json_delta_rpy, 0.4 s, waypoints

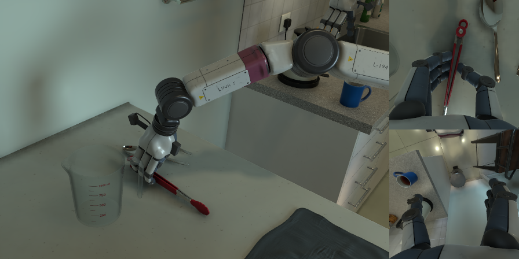R 498 27 262, 0 0 -100, 0 100 0, 126, tips 0 -75 145, 23 74 147, 0 74 147, -23 74 147. L 518 739 26, 25 6 -97, 22 -97 0, 8, tips 0 13 143, 23 -12 146, 0 -13 146, -23 -15 145. Camera -201 1291 698, 62 -60 -51, -66 -75 8

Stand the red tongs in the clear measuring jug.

{"right": {"position": {"x": -0.1, "y": -0.1, "z": 0.1}}, "left": {"position": {"x": 0.2, "y": -1.7, "z": 56.2}, "rotation": {"roll": 2.9, "pitch": -3.8, "yaw": 3.6}, "grip": 0.00, "thumb": {"thumb_x": 0.0, "thumb_y": -18.5, "thumb_z": -9.0}, "index": {"index_x": 0.0, "index_y": 11.5, "index_z": -4.5}, "middle": {"middle_x": 0.0, "middle_y": 11.4, "middle_z": -4.2}, "ring": {"ring_x": 0.0, "ring_y": 10.2, "ring_z": -3.2}}}
